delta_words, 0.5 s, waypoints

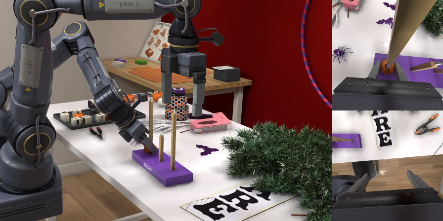R 41 268 996, 0 100 0, 54 0 -84, 110. L -37 520 1389, 56 77 30, 47 0 -88, 39. Base. Camera 571, 1 27 96, 100 -3 0

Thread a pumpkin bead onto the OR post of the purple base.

R right 0 tipaway 0 L left 2 up 1 near 1 tipaway 0 open 15
